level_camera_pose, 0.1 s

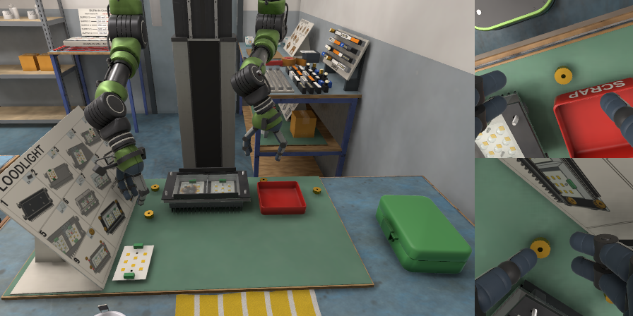R -268 502 658, 0 100 0, -74 0 67, 27, tips 0 -23 145, 12 22 147, -12 22 146. L 87 471 848, -5 100 2, 94 5 -34, 78, tips 0 48 146, 12 -47 147, -12 -47 147. Base. Camera 1347, 1 50 87, 100 -1 0
R433625414500600500426500567027t500500500i500500500m500500500 L522618462495600502594505466078t500500500i500500500m500500500 B500500500

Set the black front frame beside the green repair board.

R433626414500600500426500567028t500501500i500499500 L509616457498600502567503426079t500501500i500499500
